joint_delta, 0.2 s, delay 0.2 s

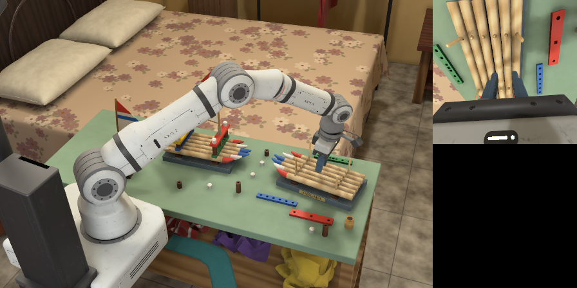R joints 38 61 62 8 62 51, 608 -398 105, 0 15 -99, -100 5 1, 26. Torso joints 568. Camera -648 -779 1154, 69 42 -59, 48 -87 -6

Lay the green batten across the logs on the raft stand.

R402567355320473639511
